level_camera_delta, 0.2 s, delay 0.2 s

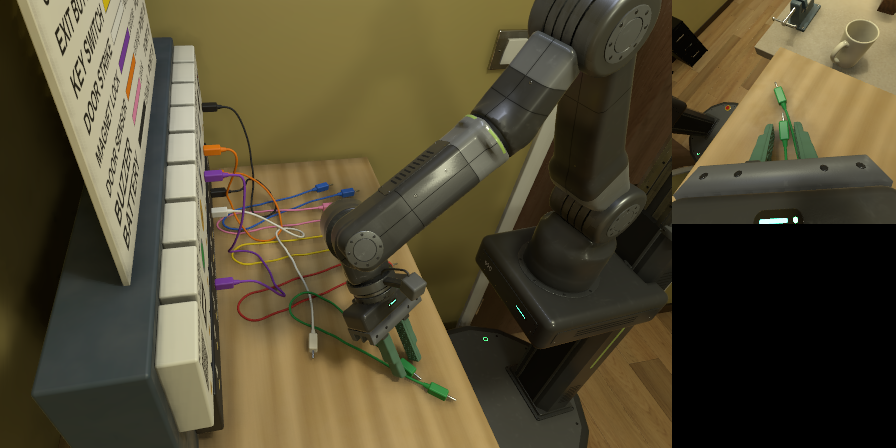R 146 623 376, 43 81 -40, -68 0 -73, 28. Camera 643, 5 68 73, 100 -7 0

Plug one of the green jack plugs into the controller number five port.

R500499501500500500472
